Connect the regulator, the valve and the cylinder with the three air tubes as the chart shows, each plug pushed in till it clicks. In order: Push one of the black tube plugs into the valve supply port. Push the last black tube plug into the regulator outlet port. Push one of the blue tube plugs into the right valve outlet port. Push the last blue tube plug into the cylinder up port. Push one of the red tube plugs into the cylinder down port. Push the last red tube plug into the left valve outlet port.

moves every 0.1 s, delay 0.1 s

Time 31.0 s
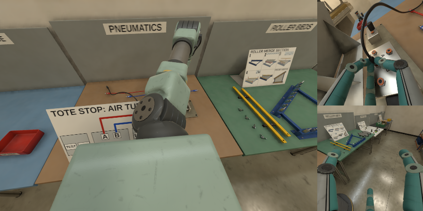C549 R584534147579535551537540416142t500418647i571541647m429541647e488554089 L475626352410537478479505598004t500520645i505498647m495499647e528535371 E585549

L500505501
hold
L500505501
L500505501
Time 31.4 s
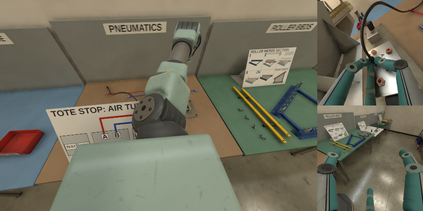C549 R584534147579535551537540416142t500418647i571541647m429541647e488554089 L475626352409536478479505598004t500520645i505498647m496499647e528535371 E585549

hold
Li467518469
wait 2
L500501501
L500498501e496496500
L500498501e494497501
hold
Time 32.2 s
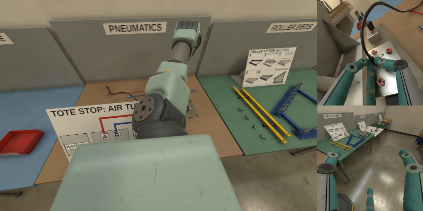C549 R584534147579535551537540416142t500418647i571541647m429541647e488554088 L475626351410537478479506598004t500520645i505498647m495499647e527534371 E585549

hold
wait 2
L500498501
hold
hold
